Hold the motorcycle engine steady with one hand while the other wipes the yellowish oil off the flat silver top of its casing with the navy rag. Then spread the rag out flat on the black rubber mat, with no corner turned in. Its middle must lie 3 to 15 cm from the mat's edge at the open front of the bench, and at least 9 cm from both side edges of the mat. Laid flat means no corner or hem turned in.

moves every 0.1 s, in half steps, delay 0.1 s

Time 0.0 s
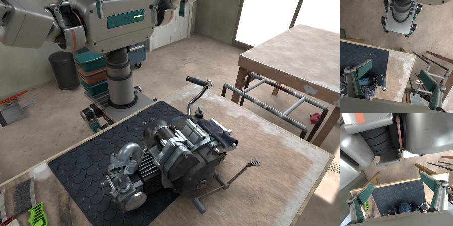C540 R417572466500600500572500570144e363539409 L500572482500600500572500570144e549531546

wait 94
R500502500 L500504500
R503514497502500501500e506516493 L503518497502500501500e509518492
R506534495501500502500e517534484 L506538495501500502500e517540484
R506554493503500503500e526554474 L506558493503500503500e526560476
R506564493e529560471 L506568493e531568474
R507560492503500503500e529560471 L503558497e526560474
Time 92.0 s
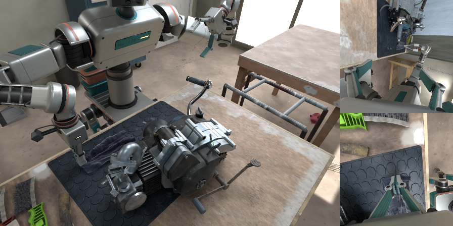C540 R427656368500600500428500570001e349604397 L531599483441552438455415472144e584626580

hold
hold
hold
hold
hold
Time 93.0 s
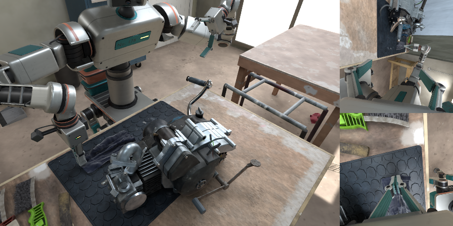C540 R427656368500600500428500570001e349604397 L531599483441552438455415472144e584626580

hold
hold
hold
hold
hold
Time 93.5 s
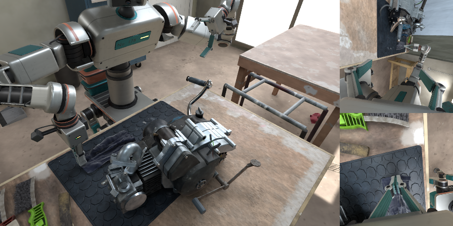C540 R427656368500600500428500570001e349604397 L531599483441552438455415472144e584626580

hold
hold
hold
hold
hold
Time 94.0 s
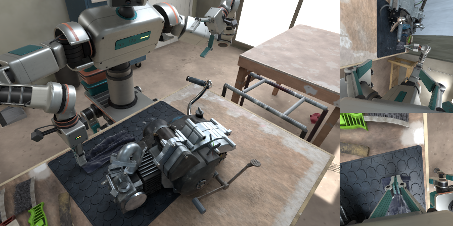C540 R427656368500600500428500570001e349604397 L531599483441552438455415472144e584626580

hold
hold
hold
hold
hold
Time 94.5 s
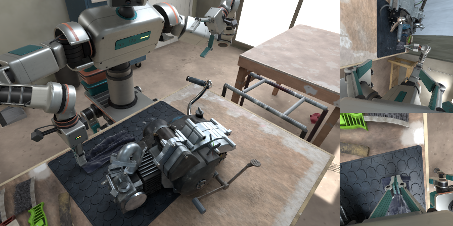C540 R427656368500600500428500570001e349604397 L531599483441552438455415472144e584626580

hold
hold
hold
hold
hold
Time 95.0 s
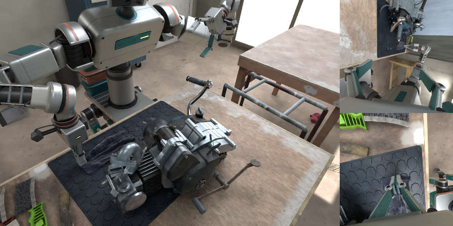C540 R427656368500600500428500570001e349604397 L531599483441552438455415472144e584626580

hold
hold
hold
hold
hold
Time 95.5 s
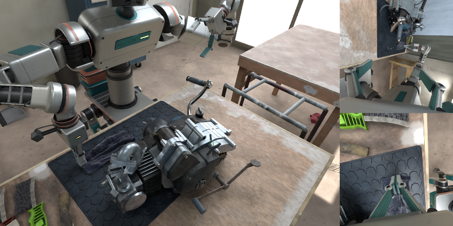C540 R427656368500600500428500570001e349604397 L531599483441552438455415472144e584626580

hold
hold
hold
hold
hold
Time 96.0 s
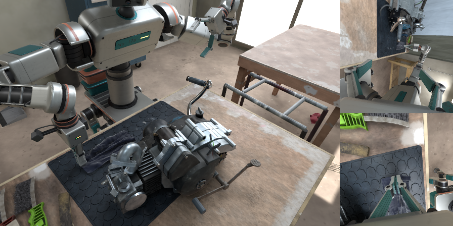C540 R427656368500600500428500570001e349604397 L531599483441552438455415472144e584626580

hold
hold
hold
hold
hold
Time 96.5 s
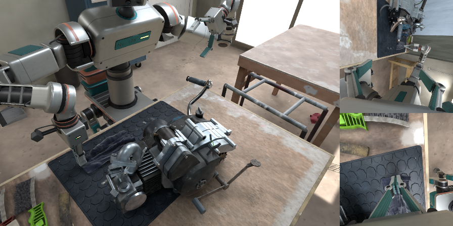C540 R427656368500600500428500570001e349604397 L531599483441552438455415472144e584626580

hold
hold
hold
hold
hold
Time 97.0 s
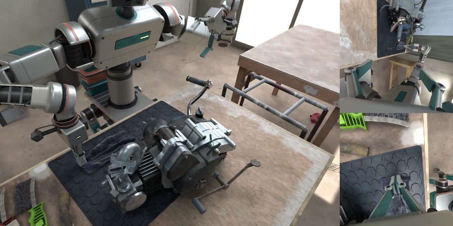C540 R427656368500600500428500570001e349604397 L531599483441552438455415472144e584626580

hold
hold
hold
hold
R501506498
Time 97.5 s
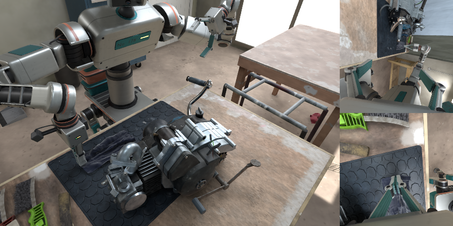C540 R427656368500600500428500570001e349604397 L531599483441552438455415472144e584626580

R501510498
R501514498
R500514500500500500540
R500508500500500500540
R500502500500500500540
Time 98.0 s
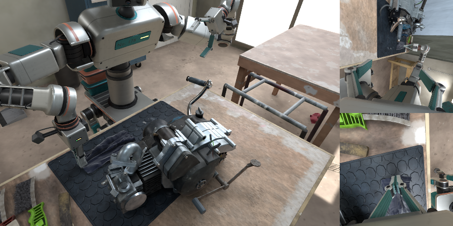C540 R427658367500600500428500569001e349605397 L531599483441552438455415472144e584626580

R501502498500500500540
R501506498500500500540
R501508498500500500540
R501510498500500500533
R500496500
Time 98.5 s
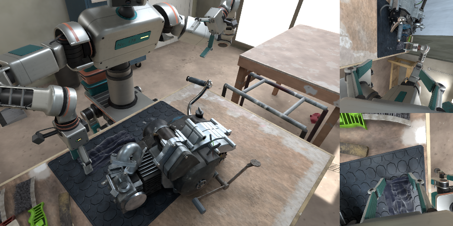C540 R427659367500600500428500570083e349605397 L531599483441552438455415472144e584627580

R500480500
R505466506
R511458512500500500490
R526466526500500500460
R540478539500500500460
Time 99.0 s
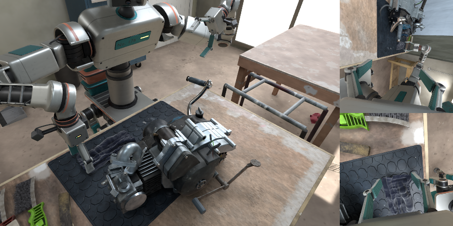C540 R428655368500600500428500570095e350604396 L531599483441552438455415472144e584626580

R546488549500500500460
R546496547500500500466
R533514535
R521532521
R508540509
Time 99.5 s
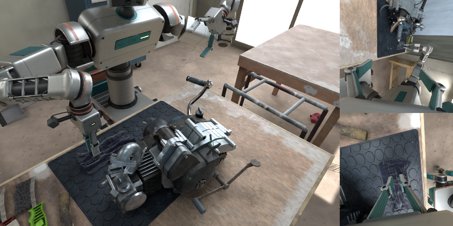C540 R437652377500600499428500570020e356604393 L531599483441552438455415472144e584626580

R503536503501500498540
R502522499501500498540
R502510499500500500540
R504504495500500500540
R503508497500500500540
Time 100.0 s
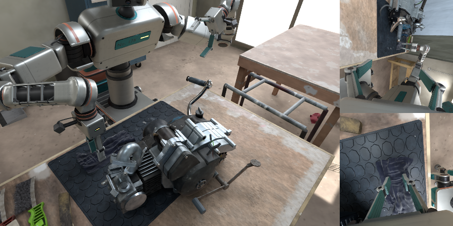C540 R438658378500600500428500570052e356606393 L531599483441552438455415472144e584626580

R504508495500500500531
R504508495
R501494496e502490499
R502480501
R508460509
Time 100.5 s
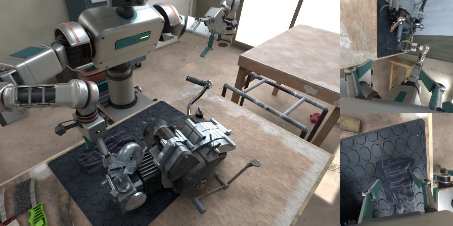C540 R439659377500600500428500570100e357606393 L531599483441552438455415472144e584626580

R515448519500500500460
R530446534500500500460
R541452546500500500460
R539464543500500500460
R530476534500500500460
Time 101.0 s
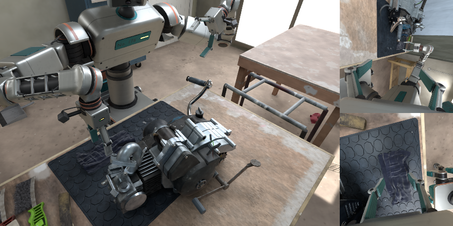C540 R443649382500600500428500570063e361602391 L531599483441552438455415472144e584626580

hold
hold
hold
hold
R500500500502490501504
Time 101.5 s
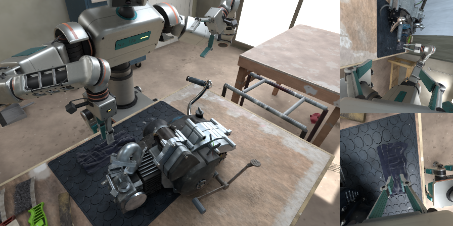C540 R447646386500600499428501570024e365601390 L531599483441552438455415472144e584626580

R496500501502480501500
R493502502500470500500
R491502502500462500500
R489502501500456500500
R489502501500456500500
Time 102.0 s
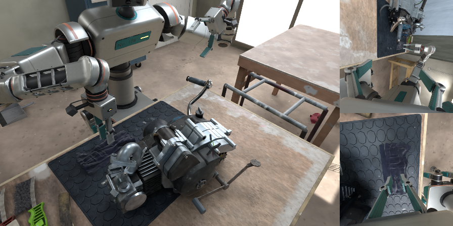C540 R446646387500600500418500557027e364601390 L531599483441552438455415472144e584626580

R489504503500456500500
R489502503500456500500
R489502501500454500500
R489502501500454500500
R489504501500456500500
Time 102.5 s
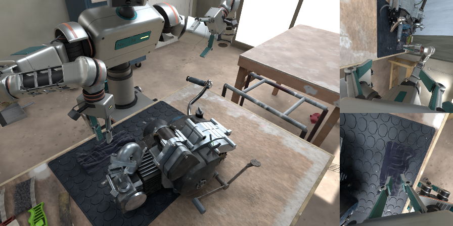C540 R444647387500600500403500526027e361600391 L531599483441552438455415472144e584626580

R489504503500456500500
R489502501500456500500
R489502501500456500500
R489502501500456500500
R489504503500456500500
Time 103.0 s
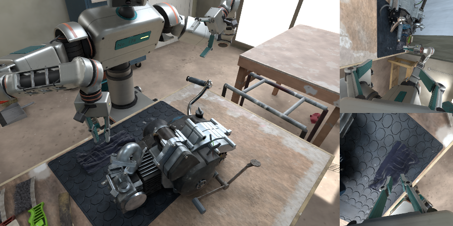C540 R441647387500600500400500492027e359600392 L531599483441552438455415472144e584626580

R489502503500456500500
R489502501500456500500
R489502501502456501500
R489504501502456501500
R489506501500458500500
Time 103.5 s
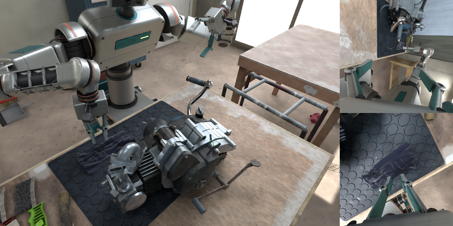C540 R439648388500600500409500459027e356599393 L531599483441552438455415472144e584626580

R489514501500462500500
R491530502500474500500
R493546502500486500500
R496550501
R498542499
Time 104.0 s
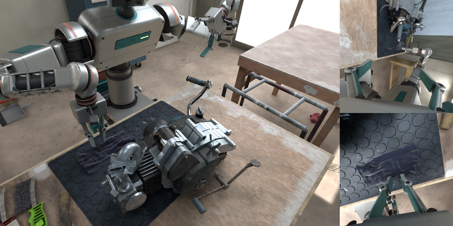C540 R437653388500600501422500437028e354601394 L531599483441552438455415472144e584626580

R500524500
R500512500
hold
hold
hold
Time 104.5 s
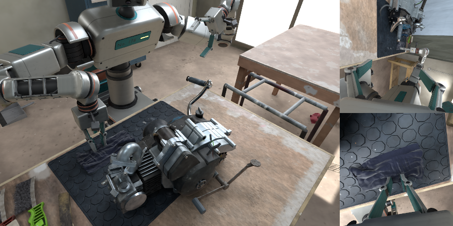C540 R436658388500600500422500437027e353602395 L531599483441552438455415472144e584626580

hold
R500504500
R500506500
hold
R500506500500500500490
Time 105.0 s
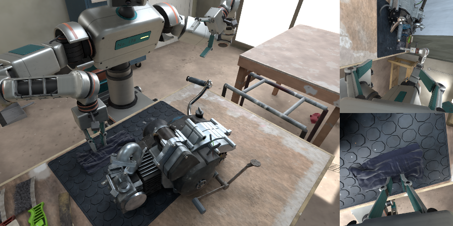C540 R436658388500600500422500437028e353602395 L531599483441552438455415472144e584626580

R500506500500500500490
R500508500500500500490
R500506500502500501490
R500506500502500501491
R500504500500500500494
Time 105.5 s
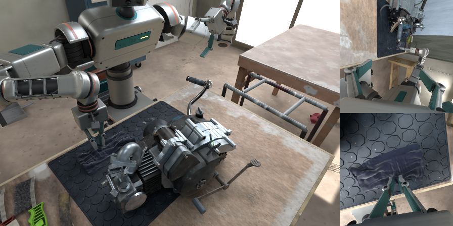C540 R436658388500600500422500437012e353603395 L531599483441552438455415472144e584627580

R499504502500500500500
R499504502500500500495
R499506502
hold
hold
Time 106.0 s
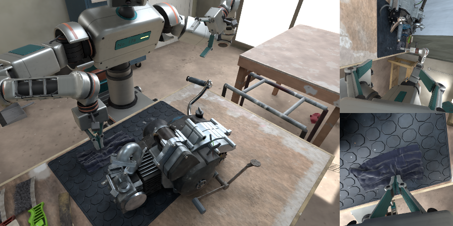C540 R436659388500600500422500437001e353603395 L531599483441552438455415472144e584626580

hold
hold
hold
R497496503
R491492510
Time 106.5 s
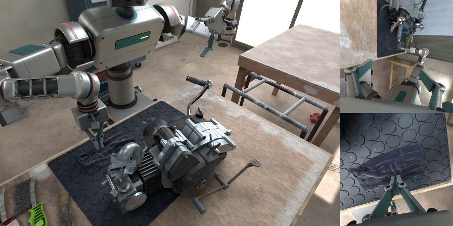C540 R436659388500600500422500437001e353603395 L531599483441552438455415472144e584627580

R481492521
R474494532
R473498534
R477502527500500500528
R487504517
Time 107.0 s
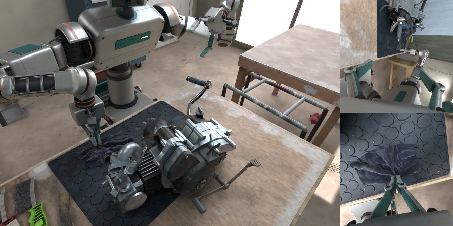C540 R432658393500600500422500437001e349603397 L531599483441552438455415472144e584626580

hold
R498502501502500501500
R500500500
hold
hold
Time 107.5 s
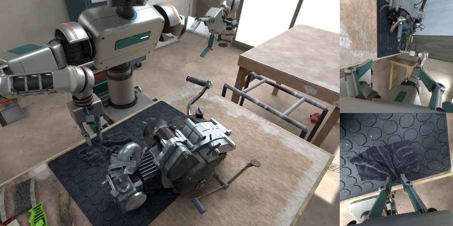C540 R431658395500600500422500437030e347603398 L531599483441552438455415472144e584626580

hold
R500500500
R500490500
R500478500
R504462501
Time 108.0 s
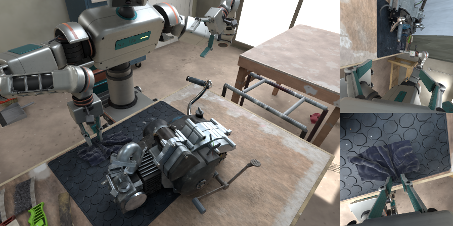C540 R431657395500600501422500437030e347603398 L531599483441552438455415472144e584626580

R507452504500498500496
R522456511500492500500
R538470520500486500500
R564482532500478500500
R582488539500474500500
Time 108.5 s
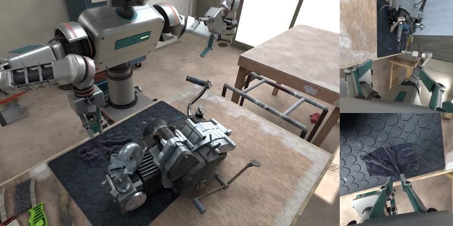C540 R434649396500600500425501434026e351600396 L531599483441552438455415472144e584626580

R587490543500472500500
R582492539500474500500
R562496531500480500500
R542498521500486500500
R522500511
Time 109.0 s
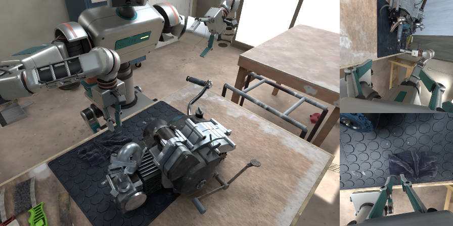C540 R451647405499600500439500421026e370598389 L531599483441552438455415472144e584626580

hold
hold
hold
hold
hold
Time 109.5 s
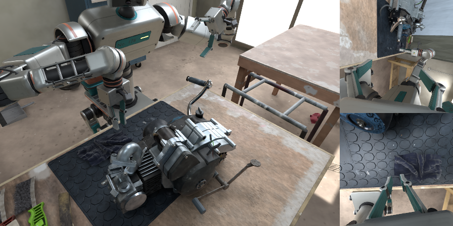C540 R454647406500600500441500419026e374598388 L531599483441552438455415472144e584626580

hold
R498498499
hold
L500500500
hold
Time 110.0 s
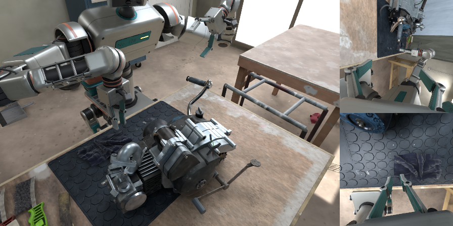C540 R454647406500600500441500419026e373598388 L531599483441552438455415472144e584626580

hold
R493500496500510500503 L492502491499504498460
R488500490500520500503 L480506482496508493460
R480502484500532500503 L458512465494516486460
R475502478500538500500e469500507 L441518451490522478460
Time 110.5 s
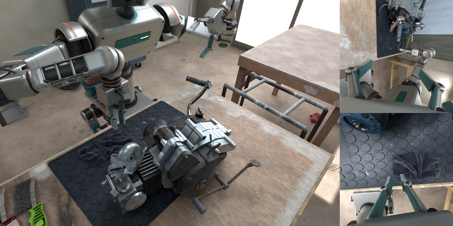C540 R453646405500600500437500422028e372598388 L530599482441552438454416473135e585626578

R471500477500544500500 L430522440487528473460
R471500477500544500500 L428524435486530471460
R471500477500546500500 L426524434486530471460
R472500475500546500500 L424524433486530471460
R470500474500546500500 L424524433486530471467
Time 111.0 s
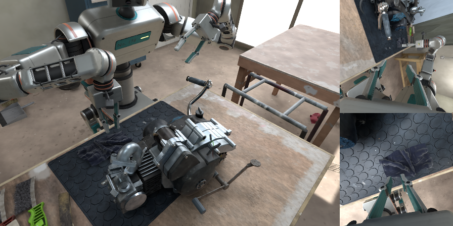C540 R447647400500600500416500446029e365599390 L515604470440559446434425492061e584623560

R471500477500544500500 L424524433486530471500
R471500477500544500500 L424528432486528471500
R471498477500544500500 L424532432486528471500
R471500477500546500500 L425536430486530471500
R471500477500546500500 L425540430486530471500
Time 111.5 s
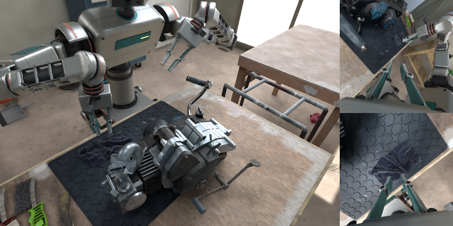C540 R441646395500600501402500478029e358600392 L498610454442567453420442516028e578616539

R471500477499546502500 L424546427486530471500
R472498475499544502500 L424552425486530471500
R472498475500544500500 L425558423486528471500e439488419
R471500477500544500500 L427564422485528473500
R469500476500546500500 L429572423487528473500
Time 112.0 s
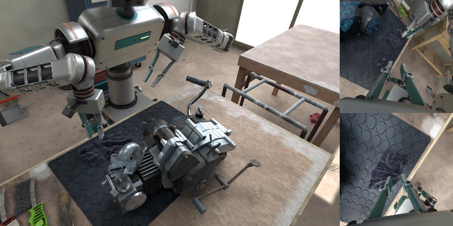C540 R434646390500600500401500513029e353601395 L481621438448575459416464541028e566609520

R471500477500546500500 L431576423487526475500
R471500477500546500500 L431578425487526475500
R471500477500544500500 L432578426487524475500
R471500477499544502500 L438574429488524478500
R471500477499544502500 L444568435487520480500
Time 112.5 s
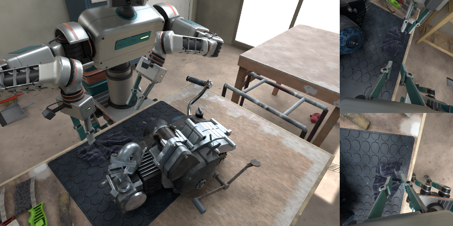C540 R428646385501600501411500546029e347602398 L466637421455581463422485560028e550609504

R475500480500540500500 L459552450490516485500
R480500484500532500500 L472536467493510489500
R486498490500520500500 L487518481
L493508494499502498500
hold
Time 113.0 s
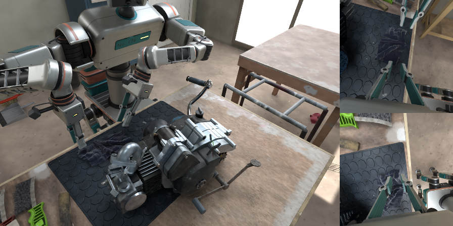C540 R423646380500600501427500569029e344603400 L457648411460584463429498570028e538609497

L500498500
hold
hold
hold
R502500501
